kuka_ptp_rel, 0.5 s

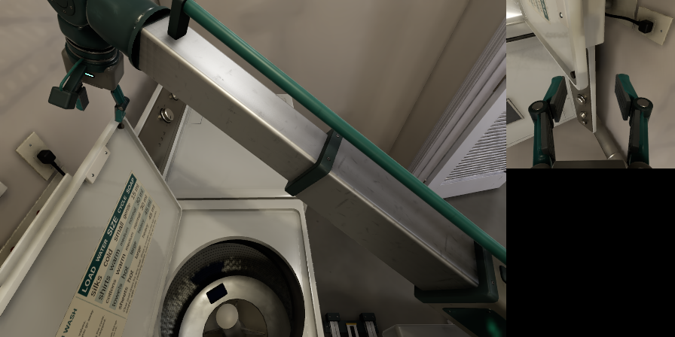R joints -64 119 230 230 0 -91 67, 445 823 1403, 21 43 -88, 0 90 44, 55. Torso joints 670. Base. Camera 33 517 1669, 68 2 -74, 0 -100 -2

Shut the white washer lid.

PTP_REL {A1 -0.38, A2 -2.26, A3 -5.2, A4 -5.3, A5 -0.18, A6 2.25, A7 0.35}
